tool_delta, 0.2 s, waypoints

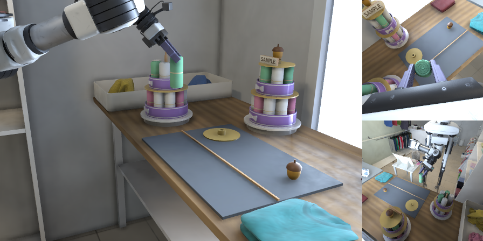R -13 153 1117, 66 75 -6, -7 -2 -100, 41. Base. Camera 449, 0 31 95, 100 0 0

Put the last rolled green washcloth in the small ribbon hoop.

R498450473500501501489
